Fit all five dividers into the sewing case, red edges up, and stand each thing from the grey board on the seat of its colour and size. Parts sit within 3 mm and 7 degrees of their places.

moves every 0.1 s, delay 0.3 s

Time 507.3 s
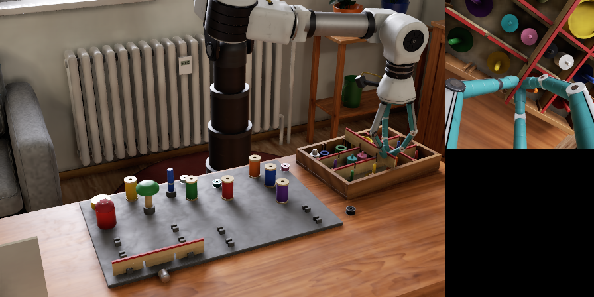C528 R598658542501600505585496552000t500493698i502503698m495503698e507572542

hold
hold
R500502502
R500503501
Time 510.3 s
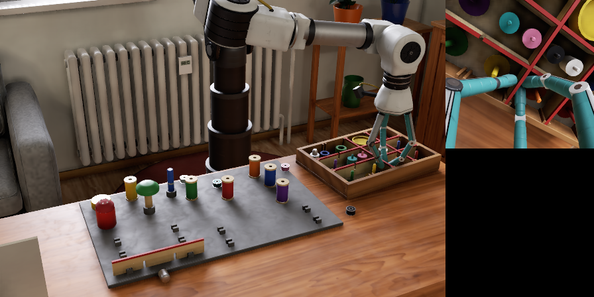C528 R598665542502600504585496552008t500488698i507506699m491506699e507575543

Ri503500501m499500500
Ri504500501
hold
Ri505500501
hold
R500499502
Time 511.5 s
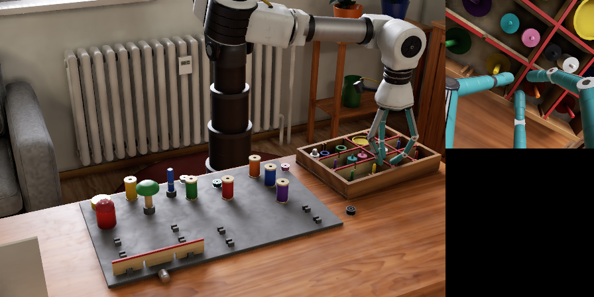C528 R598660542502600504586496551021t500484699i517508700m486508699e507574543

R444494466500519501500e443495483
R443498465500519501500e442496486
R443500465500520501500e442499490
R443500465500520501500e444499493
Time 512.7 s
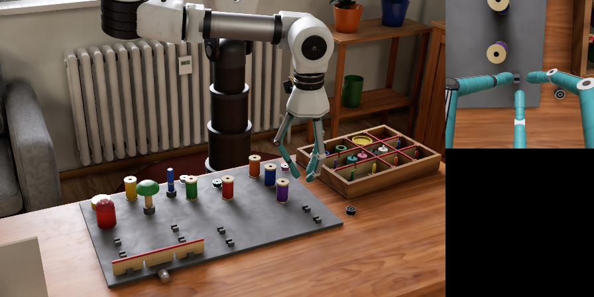C528 R542652507503600501599498485020t500484699i514509699m486508699e455567533

R443500465500520501500
R443500465500520501500
R442500466500520501500e474497509
R443499465500520501500e479496508
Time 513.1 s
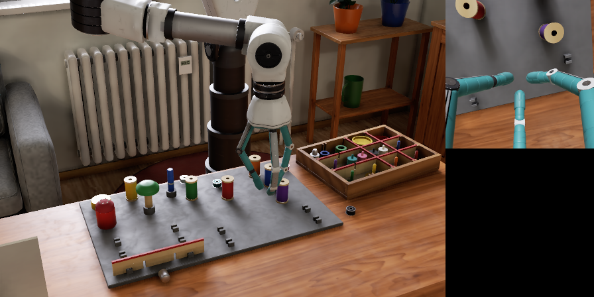C528 R524652496502600500593498464020t500484699i514509699m486508699e440565536

R443499465500520501500e483497507
R443499465500520501500e489501505
R443500466500519501500e492501504
R443499466499519501500
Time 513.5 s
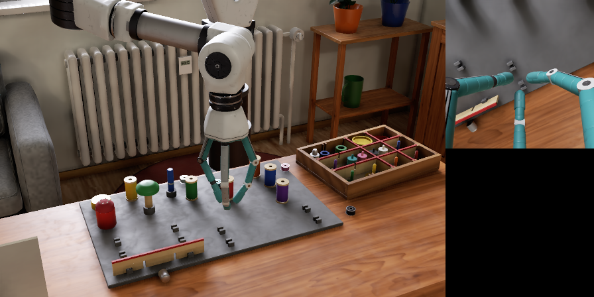C528 R501652481502600500580499440020t500484699i514509699m486508699e429563539

R443500466499519501500
R444500466499520501500
R446504468500519501500
R452508472500517501500
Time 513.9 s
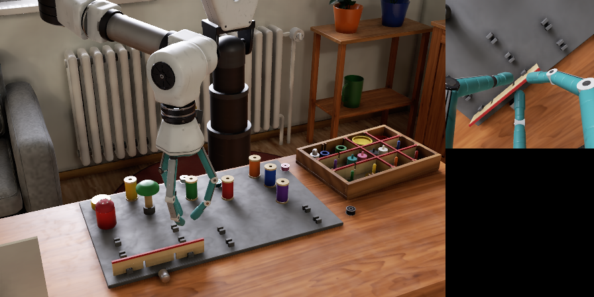C528 R480652468501600500563500423020t500484699i514509699m486508699e423562542

R465512481500513501500
R479514490499510501500
R491511497
hold
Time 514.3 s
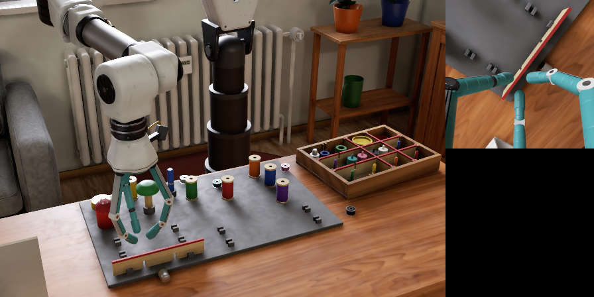C528 R461653457501600501544500410020t500484699i514509699m486508699e422563543

hold
R501499503500500500500
hold
hold
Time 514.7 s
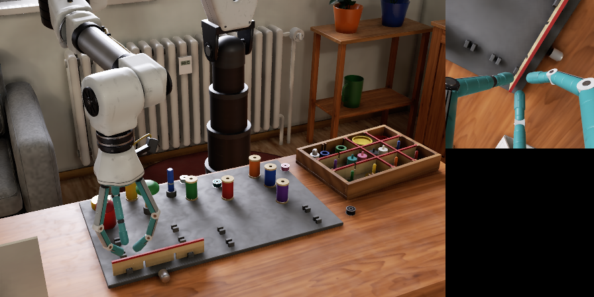C528 R457657454500600500538500408020t500484699i514509699m486508699e423565542

R502508502e522507491
R502517502
R501522503
R501519503
R500512504
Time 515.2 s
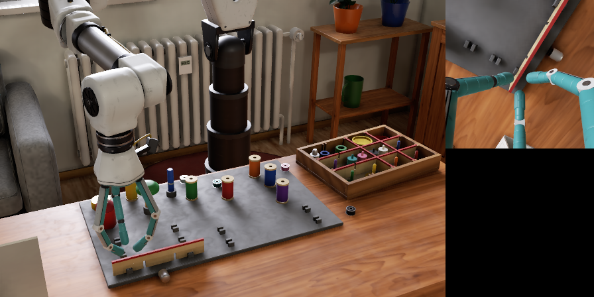C528 R458658454500600500538500408020t500484699i514509699m486508699e424565542

hold
hold
R501499503
hold
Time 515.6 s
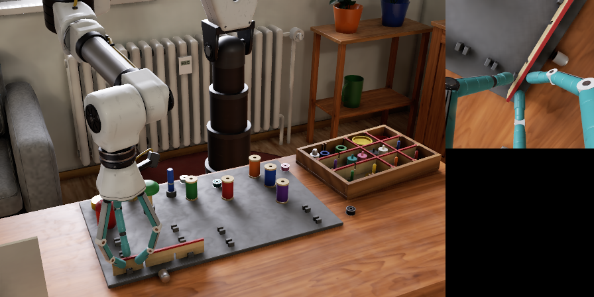C528 R458664454500600501538500408020t500484699i514509699m486508699e426567541

Rt500503500i499499500m502499500
Rt500505500i497498500m504498500
Rt500505500
Rt500505500i497498500m504498500
Rt500505500i497498500m503498500
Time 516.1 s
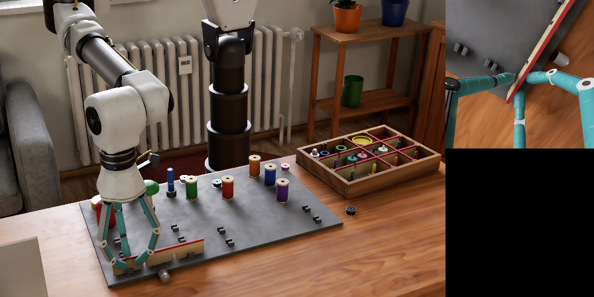C528 R458665454500600500538500408017t500486699i514508699m487507699e426567542

Rt500505500i497498500m504498500
Rt500500499i496498500m499500500
Rt500499499i496497500
Ri496497500
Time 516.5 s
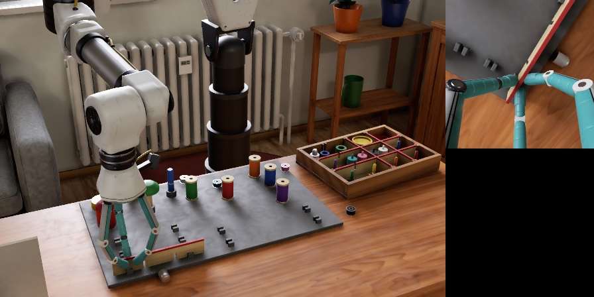C528 R458665454500600500538500408008t500492700i510506699m491506700e426567541

Ri496497500
Ri495496500
Rt500506498i492494496m508495497
Rt500519492i478486487m523486489
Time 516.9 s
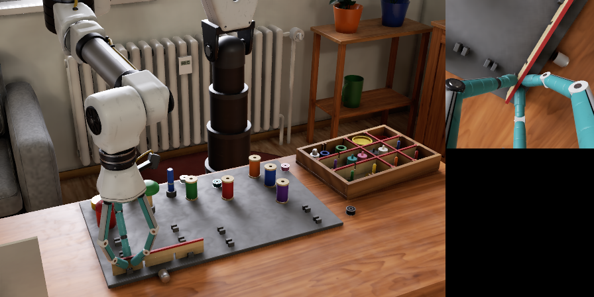C528 R458665454500600500538500408007t500490699i507505700m490506699e426567541

Rt500529486i466479478m534480480
R500497503t500531485i464478476m535479478
R501490503
R501481503
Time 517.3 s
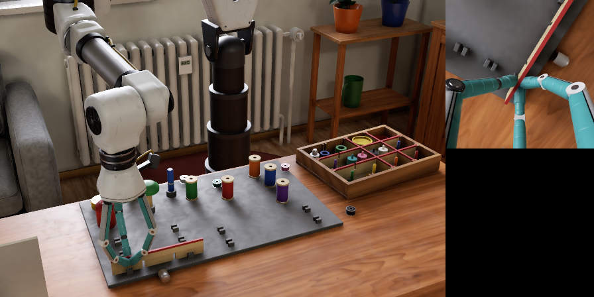C528 R458665454500600500538500408000t500491699i503503699m494504698e426567541

R503471504500498500500m534479480
R507465507500494500500
R521466515500489500500
R535472524500484500500e506493497
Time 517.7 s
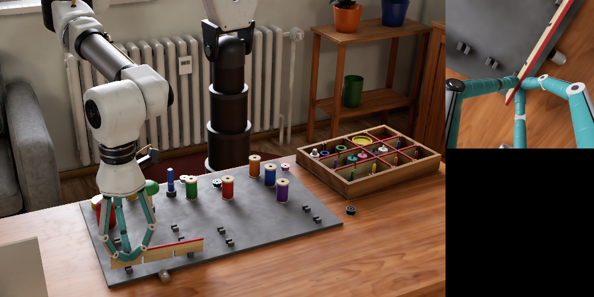C528 R458662454500600500538500408000t500493697i502504698m495504697e425566542

R547482532500481499500e508495495
R552490535500480499500e510499495
R554496537500480499500
R555499537501480499500
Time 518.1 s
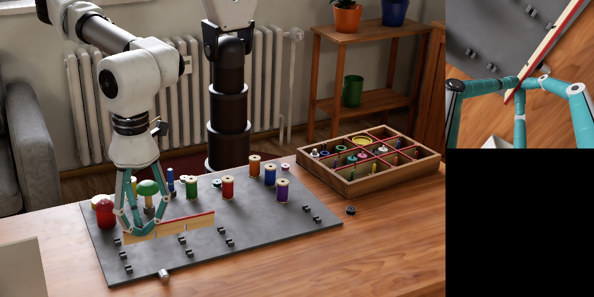C528 R466650459500600500551500414000t500493697i502504698m495504697e422562543

R555500537501480499500
R555501538501480499500
R555500538501480499500
R554500538500480499500e524504490
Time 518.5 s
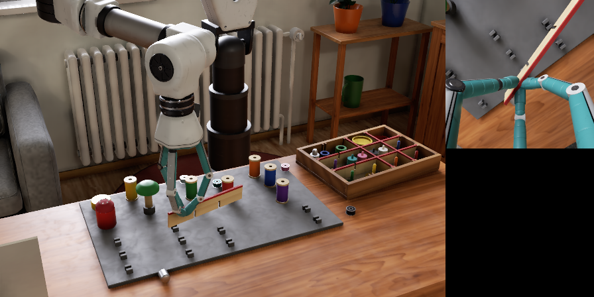C528 R485648471501600500571499429000t500493697i502504698m495504697e422561542

R554500537500480499500
R554500537501480499500
R555500537501480499500
R555500537501480499500
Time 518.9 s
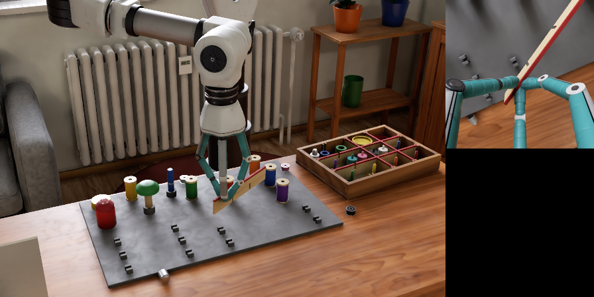C528 R504649484502600500586498449000t500493697i502504698m495504697e428563540

R555500537501480499500e535506491
R555500537501480499500e538503491
R555500537501480499500
R555500538501480499500
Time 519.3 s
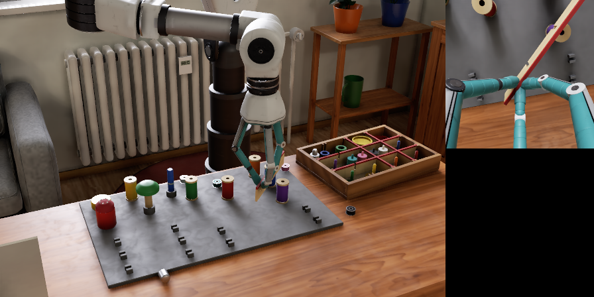C528 R521649494503600502595498469000t500493697i502504698m495504697e438564536

R554501538501480499500
R554501537500480499500
R554501537500480499500
R554500537500480500500e546505501
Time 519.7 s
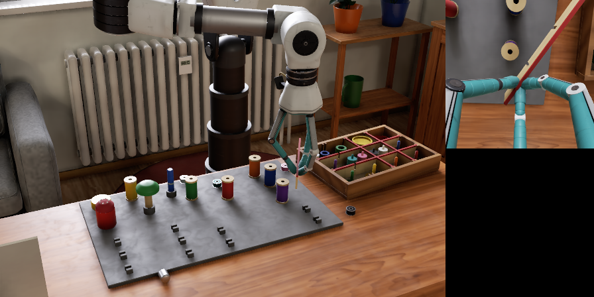C528 R543648508503600504600497496000t500493697i502504698m495504697e452564533

R555500537501480500500e549503503
R554501536501480500500e549501505
R551505534501482499500
R545509531500483499500
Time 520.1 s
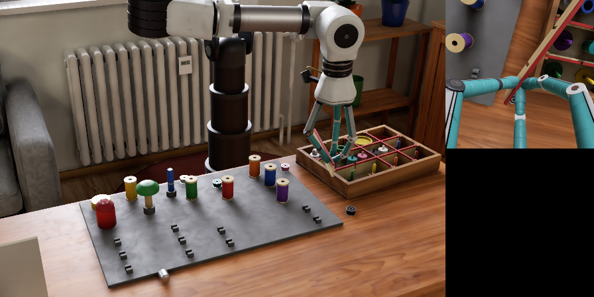C528 R560649519503600505598497518000t500493697i502504698m495504697e469567532

R532514523500487499500
R519516514500491500500
R507513506
R502507503500498499500
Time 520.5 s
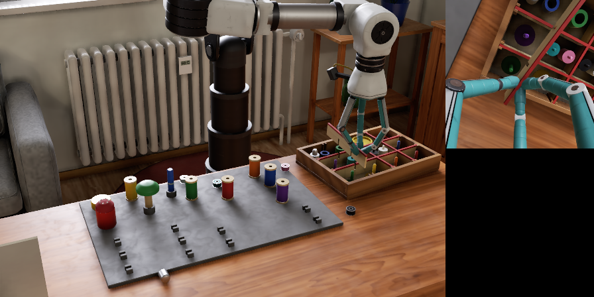C528 R578650531501600506592496540000t500493697i502504698m495504697e487567535

hold
R500500502
hold
hold
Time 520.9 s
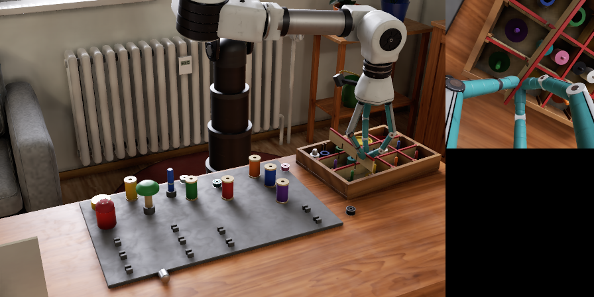C528 R583655534501600507588496547000t500493697i502504698m495504697e492570536

R500501502500495501500
R499503503501491501500
R499504504501492501500
R500505503
R500505502
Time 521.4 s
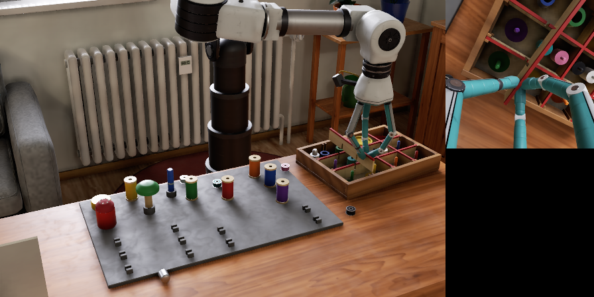C528 R583654534502600507588495548000t500493697i502504698m495504697e492570536

R500506502
R501505501
R501504501
R501504501499499499500
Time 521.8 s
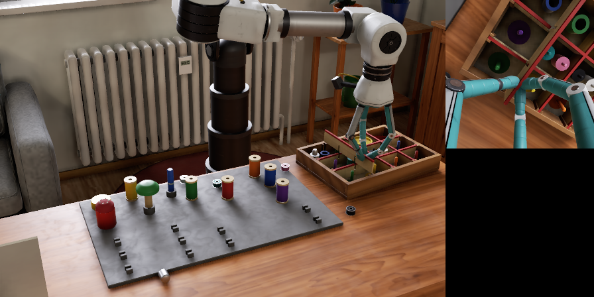C528 R583656535500600508584496555000t500493697i502504698m495504697e493570537

R500505502498499499500
R500507502498500499500
R500507502
R500505502499500500500
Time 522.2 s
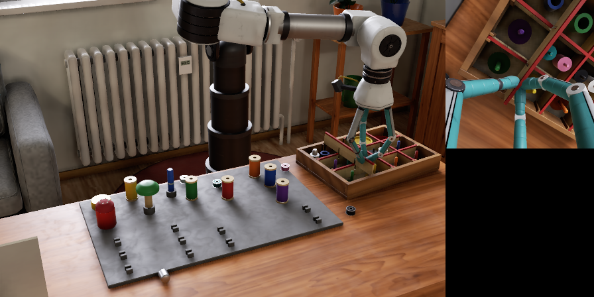C528 R583657534500600508584496555000t500493697i502504698m495504697e493571537

hold
hold
hold
R501501501
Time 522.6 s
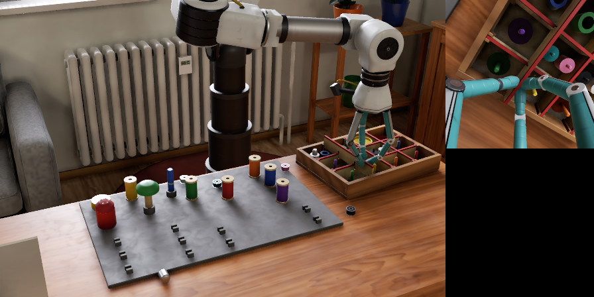C528 R583660534501600506583496555000t500493697i502504698m495504697e492572537

R501503502
R500505502
R500506501
R500506501
R500506502
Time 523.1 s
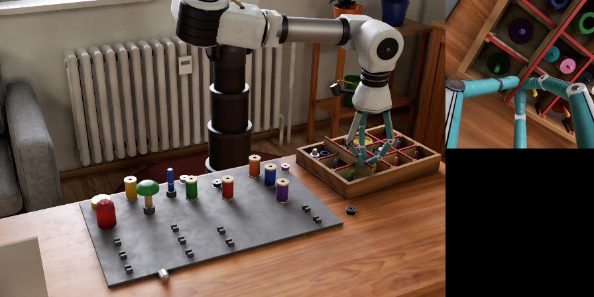C528 R583660534501600505583496555000t500493697i502504698m495504697e492573537

R501505502
hold
hold
hold
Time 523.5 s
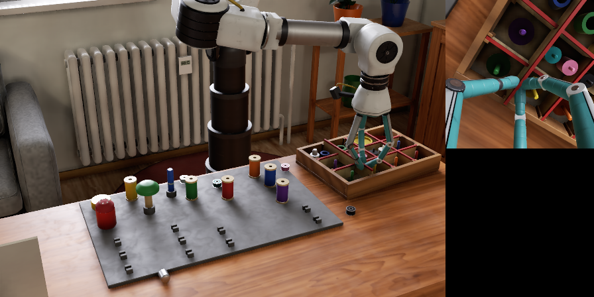C528 R583662534501600505583496555000t500493697i502504698m495504697e492574537

R500501502
R500503502
R500505501
R500507501
R501506502
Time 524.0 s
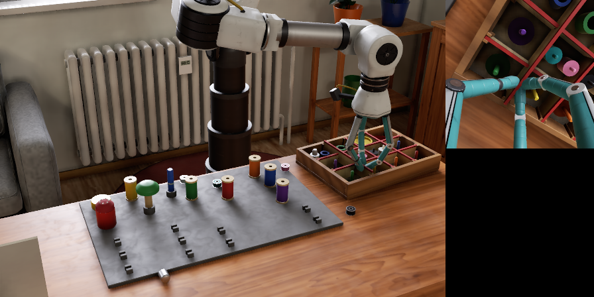C528 R583662535501600505583496555000t500493697i502504698m495504697e492574537

hold
hold
hold
Rt500516493i480487489m520488490
